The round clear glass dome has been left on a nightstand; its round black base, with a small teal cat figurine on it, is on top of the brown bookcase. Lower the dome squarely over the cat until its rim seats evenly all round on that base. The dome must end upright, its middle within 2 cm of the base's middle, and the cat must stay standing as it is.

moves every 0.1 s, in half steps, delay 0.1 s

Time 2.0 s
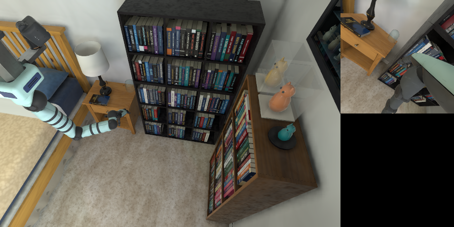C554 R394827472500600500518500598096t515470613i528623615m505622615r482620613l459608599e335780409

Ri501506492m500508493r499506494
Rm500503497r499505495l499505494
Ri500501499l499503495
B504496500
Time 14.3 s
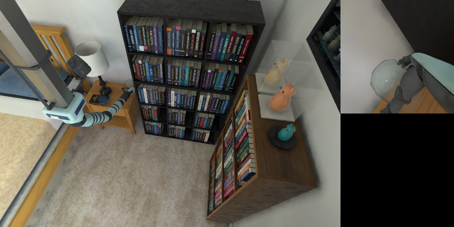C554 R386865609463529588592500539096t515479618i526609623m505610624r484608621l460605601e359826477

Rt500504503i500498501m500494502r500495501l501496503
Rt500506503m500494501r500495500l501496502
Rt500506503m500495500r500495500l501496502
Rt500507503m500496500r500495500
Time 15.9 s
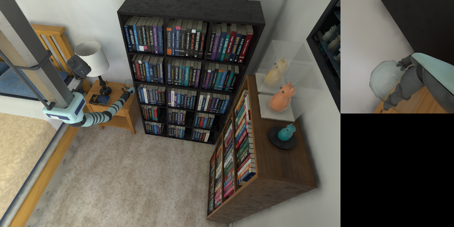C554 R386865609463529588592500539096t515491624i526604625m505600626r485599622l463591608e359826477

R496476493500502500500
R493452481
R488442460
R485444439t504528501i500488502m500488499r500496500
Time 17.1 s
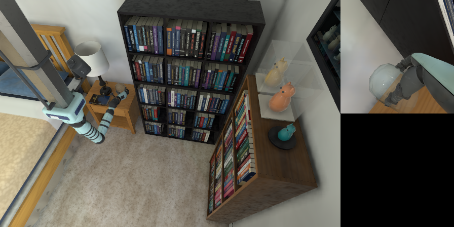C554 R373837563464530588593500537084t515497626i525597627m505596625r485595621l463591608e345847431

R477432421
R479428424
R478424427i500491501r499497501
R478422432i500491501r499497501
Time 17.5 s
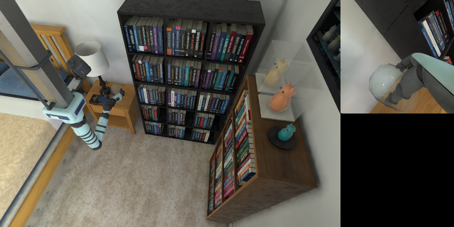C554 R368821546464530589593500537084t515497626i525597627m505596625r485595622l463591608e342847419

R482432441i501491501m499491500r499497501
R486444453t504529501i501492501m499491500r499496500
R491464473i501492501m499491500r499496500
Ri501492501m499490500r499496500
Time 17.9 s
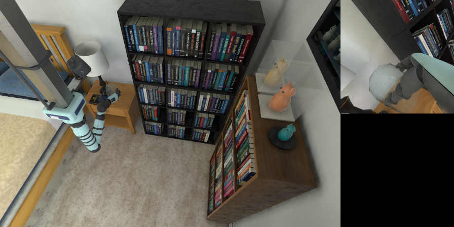C554 R365809535464530588593500538084t516497626i525597627m505596625r485594622l463591608e341847415

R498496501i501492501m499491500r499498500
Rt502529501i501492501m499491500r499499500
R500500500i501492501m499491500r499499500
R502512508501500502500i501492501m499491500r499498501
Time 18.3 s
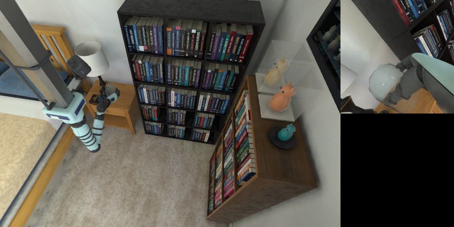C554 R365809535464530589593500538084t516497626i525597627m505596626r485594622l463592608e341847415

R505528516i501492501m499491500r499497501
R506546526504500502500i501493501m499490500r499496501
R508562533505500504500i501493501m499490500r499496500
R511572538506498506500i501493501m499490500r499497500
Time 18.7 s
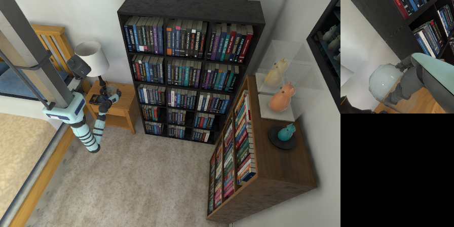C554 R366819540463527589593501538084t515497626i525597627m505596626r485594622l463592608e340847414

R513578541506498506500i502493501m499491500r499497500
R513584541505500504500i502493501m499491500r499496500
R511586538505500504500i502493501m499491500r499496501
R509584532505500504500i502493501m499490500r499497501
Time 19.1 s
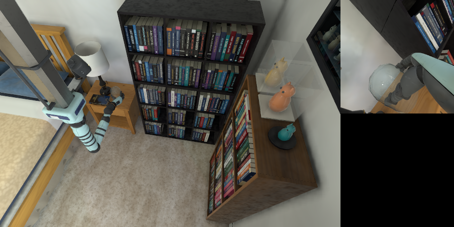C554 R368837549461522590592503539084t515497626i525597627m505596626r485594622l462592608e341847415

R508582525i502493501m499490500r499497501
R504574519501500502500i502494501m499490500r499497500l500502499
R504564514501500502500i502494501m499490500r499498500
R503554510t502528501i502494501m499490500r499497500
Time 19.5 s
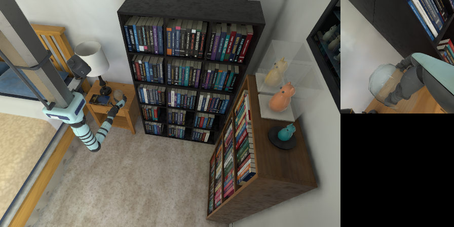C554 R370853554461520590592504539084t515497626i525597627m505596626r485594622l463591608e341847417

R501546506i502494501m499490500r499497500
R499536503i502494501m499490500r499496500
R501526502i502494501m499490500r499496501
R501520502t502528502i502494501m499490500r499496501
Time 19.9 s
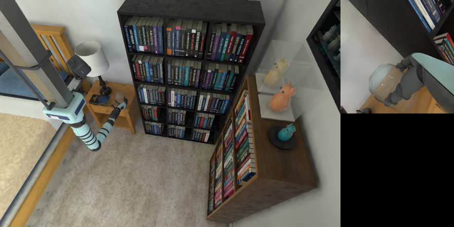C554 R370862555461520590592504539084t515497625i525597627m505596626r485594622l463591608e342847418

R501516502i503494501m499490500r498496501
R500510500i503495501m499490500r498498500
Rt502528501i503494501m499490500r498498500
Ri503494501m499490500r498498500
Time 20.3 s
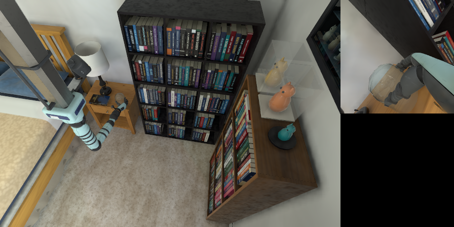C554 R370864555461520590592503539084t515497625i525597627m505596626r485594622l463591608e342847419

Ri503494501m499490500r498497500
Rt501525501i502495501m499491500r498497500l499502499
Rt501511502i501498501m500496501r499499500l500501500
R500502500t500500501i500501500m500501500r500501500
Rt500499500
R500502500i500502500m500501500r500501500
Rm500501500r500502500l500501500
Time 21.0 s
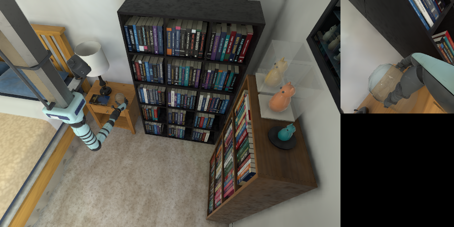C554 R370864555461520590592504539088t515495625i525598627m505597626r485595622l463592608e342847419

Rt500499500i500503499m500502500r500503500l500502499
Rt500495498i501508497m500507500r499507500l499505498
Rt500488495i502515493m500513497r499513497l498510495
Rt500486493i502516493m500514495r499514496l496516491
Rt500485493i502517491m500514492r498516493l496517489
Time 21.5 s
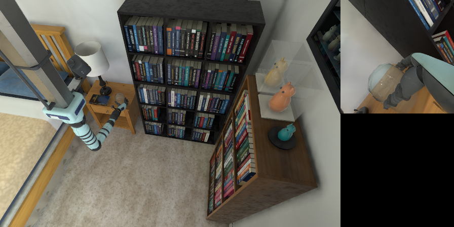C554 R370864555461520590592504539096t515488622i526605625m505607625r484605621l461597606e342847419

Ri501513493r499510495l497515490
Ri501510493m500506496r499506496
Ri501505496
Ri500503497m500501500r500501499
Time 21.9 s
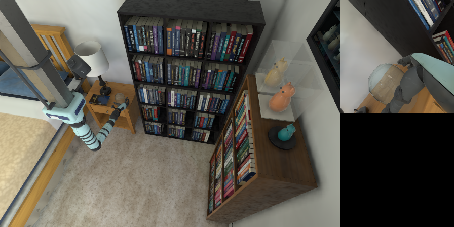C554 R370864555461520590592504539096t515477617i527618618m505618618r483618615l458613596e342847419

Ri500499499
hold
R496502509
R491504519500500496500
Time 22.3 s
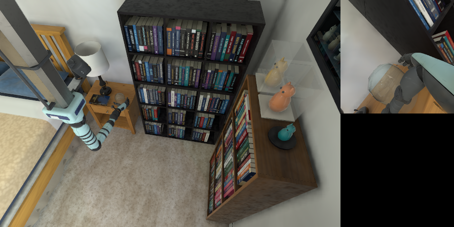C554 R370864555461520590592504539096t515477617i527617617m505619618r483618614l458613595e342847419

R487506526499498494500
R487506526499498494500
R492504518
hold
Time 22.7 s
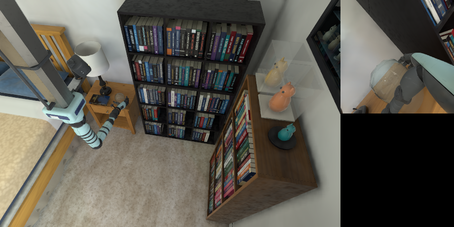C554 R367865561461522589592500540096t515477617i527617617m505619618r483618614l458613595e343847424

hold
hold
Rt500501500i500501499m500499500l500499501
R500500500t500505502i500498502m500496503r500496503l501496503
Rt500506503i500497503m500495504l501495504
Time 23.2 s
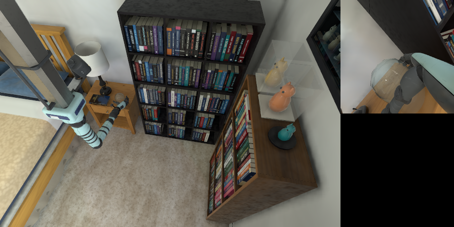C554 R367865561461522589592500540096t516478617i527618616m505618618r483618614l458613595e343847424

Rm500495503r500495503l501495503
Ri499495503m500494503r501495503l501495503
Rt499500500i499494504m500494503r501495503l501495503
Ri499494504r500496503l501496503
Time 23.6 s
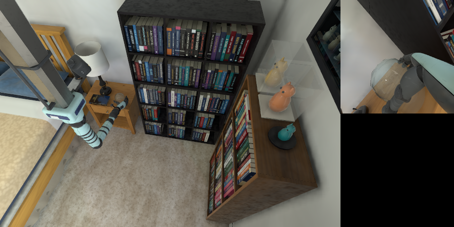C554 R367865561461522589592500540096t516483620i527613620m505611622r483612618l459606600e343847424

Rt500498499i499494503m500495502r500495503l501497503
Rt500502501i499492503m500495501r501495502l501497502
Rt500504503i500497501m500495501r501494501l501497502
Ri500501500r500495500l501496502
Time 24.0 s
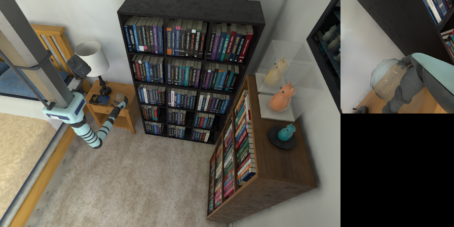C554 R367865561461522589592500540096t515483620i526606624m505605625r484606622l461601604e343847424

Rt500505502m500494500r500495500l501496502
Rt500506502i500501500m500499500r500495500l501497502
Rt500503501i500497501r500498500l500499500
Rt500515504i499490503m500496501
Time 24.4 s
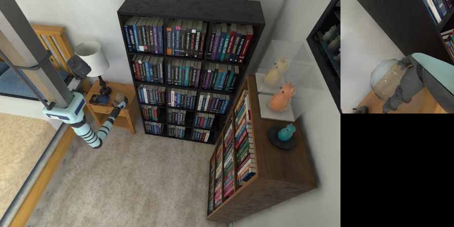C554 R367865561461522589592500540096t515487622i526608624m505603625r484600622l461597606e343847424

Rt500528504i499484504m500492501r500496501
Rt501535504i499483504m500491501r500495501
Ri499484504
hold
Ri499485503
hold
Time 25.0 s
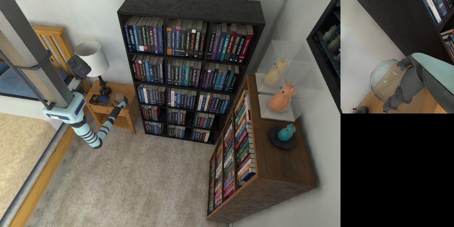C554 R367865561461522589592500540096t514488623i526604625m505601626r485599622l462594607e343847424

hold
R498486497
R497462490
R495440480
R492424467499498498500t504534504i499486503
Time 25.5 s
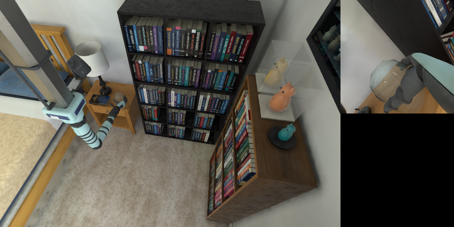C554 R367858558461522589592500540096t513488623i526604625m505601626r485599622l462594607e342847421

R490420455
R487422447
R487422447
R489416453
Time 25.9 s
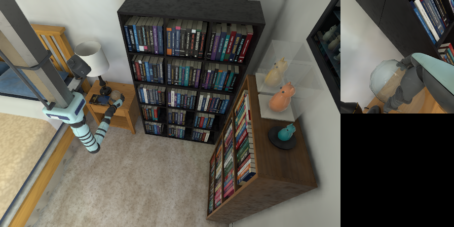C554 R364841547461523589591500541096t514488623i526604625m505601626r485599622l462594607e340847411

R489412462t505534504i499486503r500497500
R492408470
R494410474
R495412475i499486503r499498500
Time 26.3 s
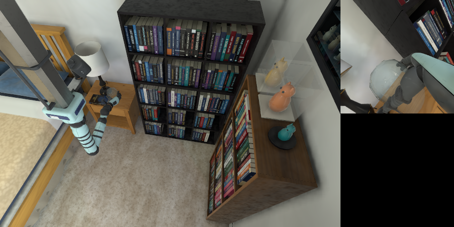C554 R362821540461523589591500541096t515488623i526604625m505601626r485598622l462594607e339847409

R494424478
R494438482i499486503r499499500
R497462490
R498484497
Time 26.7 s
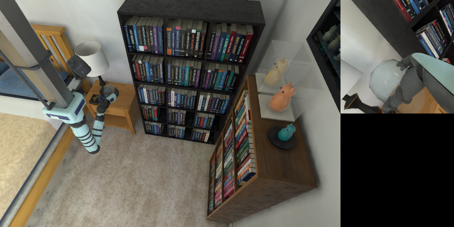C554 R361808536461523589591500541096t515488623i526604625m505601626r485599622l462594607e340847413

hold
hold
hold
B499498497
B498493491
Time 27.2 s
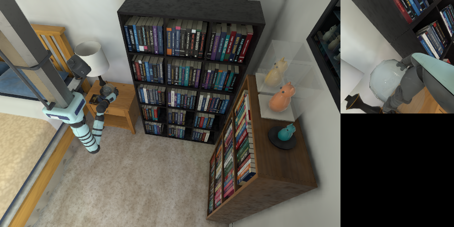C554 R361807535460523589591500541096t515488623i526604625m505601626r485599622l462595607e341847413

B498485482
R504500500 B497478474
B495472466
B493466458
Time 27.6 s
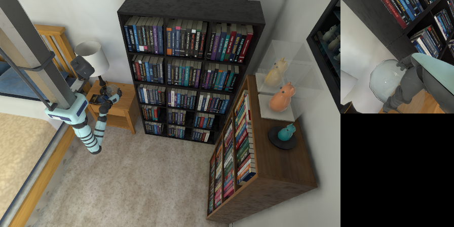C554 R375807532466523591594500535096t515488623i526604625m505601626r485599622l462595607e348847410

B492460451
B491454445
Ri500487503r499498501 B490449439
B489445433
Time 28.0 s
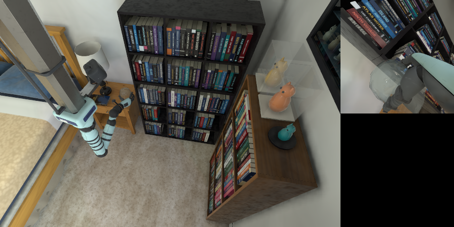C554 R410807518481523595598500520096t515488623i526604625m505601626r485599622l462595607e365847401

B488442429
Rt503534504i500487503r499496501 B486439425
B486437423
B485435421
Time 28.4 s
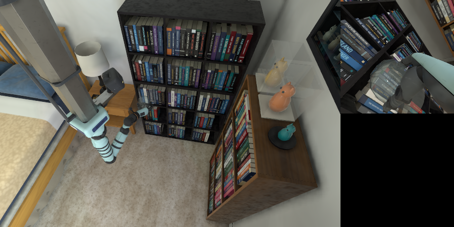C554 R454807489502523597600500498096t515488623i526604625m505601626r485598622l462595607e385847384

Ri500487503r499497500 B485434419
B485434419
B486435420
Ri500487503r499497500 B486437422
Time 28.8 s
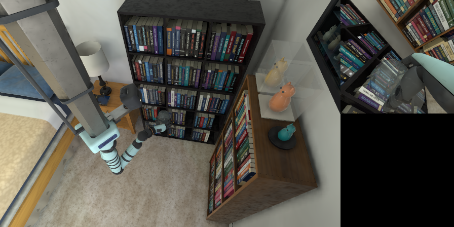C554 R495807445526523594596500473096t515488623i526604625m505601626r485598622l462595607e402847362

Ri500487503r499497500 B486438424
Ri500487503r499498501 B487440427
Ri500487503r499499501 B488444431
Ri500487503r499498501 B489448436
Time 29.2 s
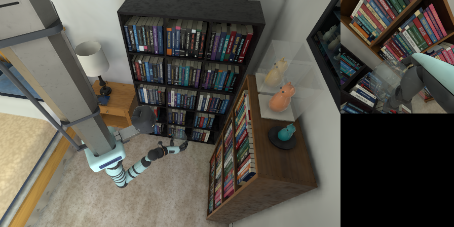C554 R521807397547523585587500452096t515488623i526604625m505601626r485599622l462596606e412847338

Ri500487503r499497500 B490453442
Ri500487503r499497500 B492458448
Ri500487503m499493500r499497500 B493463455
Ri500487503m499493500r499496501 B495469463
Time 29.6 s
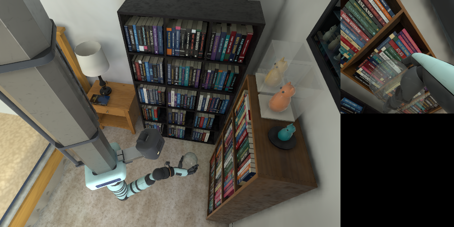C554 R534807358561523576578500437096t515488623i526604625m505601626r485599622l462596606e415847320

Ri500487503m499493500r499496501 B496475470
Ri500487503m499493500r499496501 B497482478
Ri500488503r499497500 B498489487
Ri500488503r499497500 B499496495
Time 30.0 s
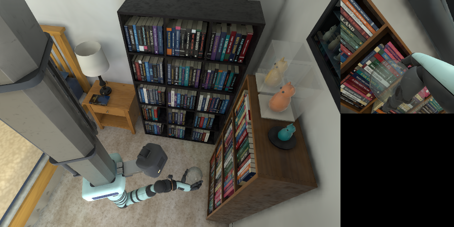C554 R537807339567523570572500431096t515488623i526604625m505601626r485598622l462596606e416847312

Ri500488503r499497500
Ri500488503m499493501r499497501
Ri500488503m499493501r499497501
Ri500488503m499493501r499496501
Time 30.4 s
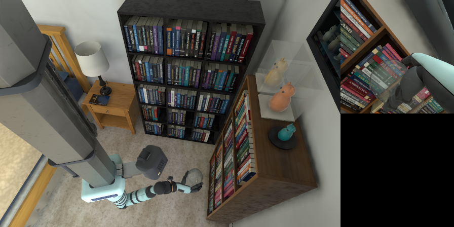C554 R537807338568523570572500430096t515488623i526604625m505601626r485599622l462596606e416847312

Ri500488503m499493500r499497500
Ri500488503m499493500r499497500
Ri500488503m499493500r499497500
Ri501488503m499493500r499496501
Ri501488503m499493500r499497501
Ri501488503m499493500r499497501
R500496500t504534504i501488503r499497500
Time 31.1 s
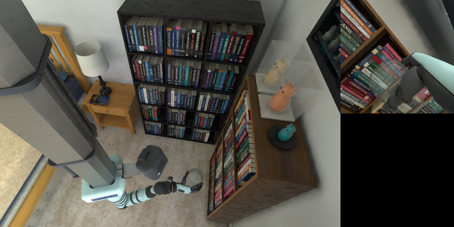C554 R537807338568523570572500430096t515488623i526604625m505601625r485599622l462596606e416847312

R500490500i501488503m499493501r499497500e500490500
R500482500i501488503m499493501r498497500e500482500
R500478500t503534504i501488503m499493501r499496501e498476501
R500472500i501488503m499493500r499497501e500470500
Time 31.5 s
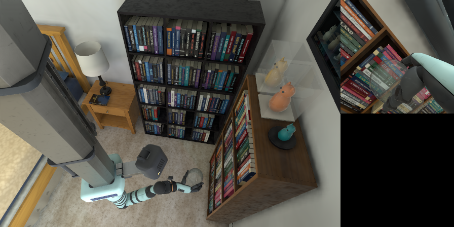C554 R537804338568523570572500430096t515488623i526604625m505601626r485598622l462596606e416844312

R500466500i501488503m499493500r499497501e500464500
R500460500i501488503m499493500r498497500e500462500
R500454500i501488503m499493500r498497500e504460500
R500448500i501488503m499493500r498497500e508460502
